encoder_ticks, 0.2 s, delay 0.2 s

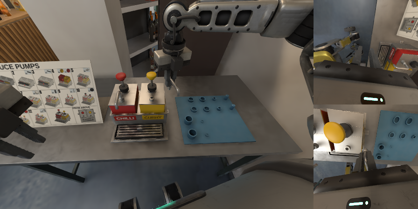R joints 105 43 -101 103 -79 88 56, 442 -177 989, 0 -1 -100, 5 -100 1, 11. L joints 115 62 -94 138 -69 93 -36, 280 200 1031, 0 0 -100, 92 -38 0, 22. Torso joints 397. Base. Head -17 49. Camera 115 -23 1267, 63 -19 -75, -29 -96 0
3248,2535,898,3215,1146,3044,2682,11,3359,2749,975,3616,1267,3107,1635,22,397,0,0,2048,1853,2603

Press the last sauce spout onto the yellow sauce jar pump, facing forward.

3259,2411,911,3185,1178,3033,2959,0,3359,2749,975,3615,1268,3107,1635,22,396,0,0,2048,1853,2602
